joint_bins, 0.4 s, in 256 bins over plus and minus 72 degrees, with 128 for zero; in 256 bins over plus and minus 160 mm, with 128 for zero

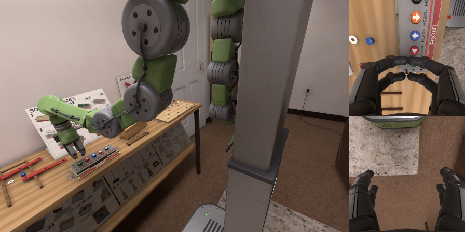R joints 94 -14 4 75 159 76 65, 66 -422 610, 0 -1 -100, 100 -1 0, 126, tips 18 -74 147, 18 74 147, -18 74 147, -18 -74 147. L joints 16 18 31 52 136 129 117, 570 328 892, -1 -4 -100, -100 2 1, 0, tips 18 8 130, 18 -5 130, -18 -10 131, -18 9 131. Torso joints 764. Base. Camera -181 475 1330, 60 -68 -43, -78 -62 -9

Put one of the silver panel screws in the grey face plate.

128 128 128 128 128 128 128 255 128 128 128 128 128 128 128 128 128 128 128 128 130 132 125 126 130 125 129 0 128 128 128 128 128 128 128 128 128 128 128 128 128 128 128 128
